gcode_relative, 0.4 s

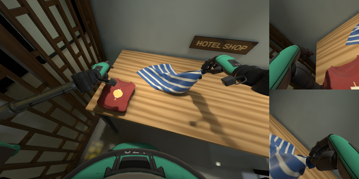R 477 -364 1013, 52 5 -85, 85 9 52, 0, tips 15 45 123, 22 57 125, 4 54 125, -13 51 122, -28 53 109. L 505 149 944, 41 -5 -91, -90 13 -41, 96, tips 16 12 123, 21 -102 125, 4 -106 126, -13 -107 122, -28 -104 102. Base. Head 0 48. Camera 117 0 1323, 60 0 -80, 0 -100 0

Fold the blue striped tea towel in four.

T1 G91 G1 X-19.0 Y-13.8 Z-1.2 A0.0 B0.8 C-0.9 S0.0
